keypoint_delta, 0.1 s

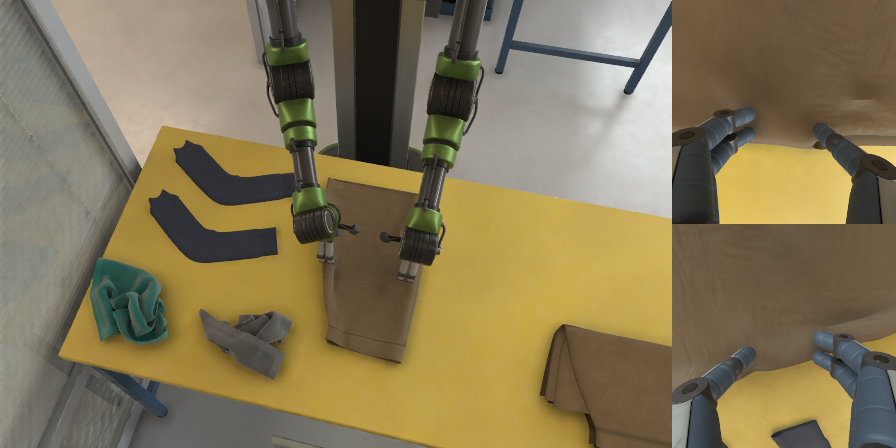R -58 1488 739, 8 100 -3, -22 -1 -98, 58, tips 0 -38 146, 12 37 146, -12 37 146. L 133 1484 685, -9 100 -1, 23 3 97, 59, tips 0 39 145, 12 -37 146, -12 -37 146. Base. Camera 2328, -3 88 47, 100 3 0

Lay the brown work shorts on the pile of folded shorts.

R500507496502500505499501497t500500500i500500500m500500500 L499510500503498507501500499t500500500i500500500m500500500 B500500500
